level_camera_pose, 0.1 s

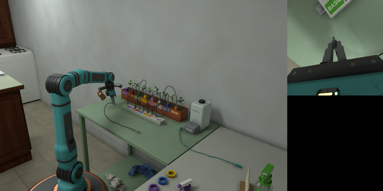R -240 754 1715, 14 99 6, 36 0 -93, 12. Base. Camera 816, 0 37 93, 100 -1 0
R440689679514599506536500407012 B500500500

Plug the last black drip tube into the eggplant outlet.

R444687677501600500511500401000
